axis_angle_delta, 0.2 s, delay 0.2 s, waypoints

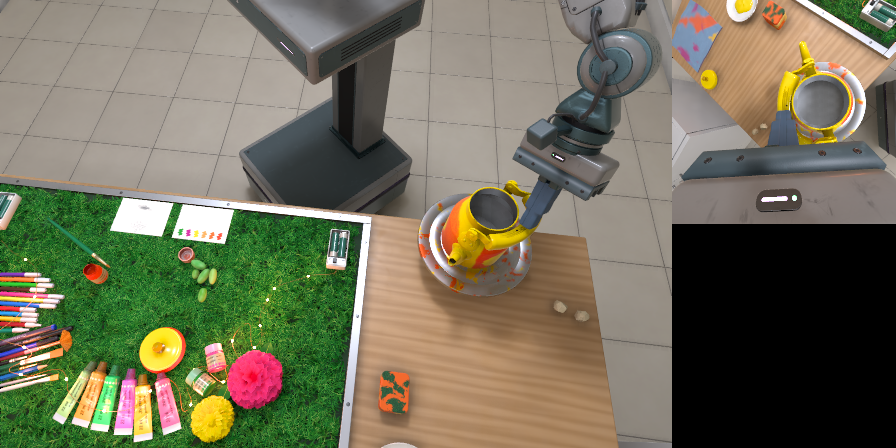R 118 696 182, 40 24 -89, -1 -97 -26, 0. Camera 509 744 720, -27 -36 -89, -79 61 -1

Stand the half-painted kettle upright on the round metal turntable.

position: 3.4 -1.5 2.6; rotation: 0.80 -0.54 -0.27 0.5
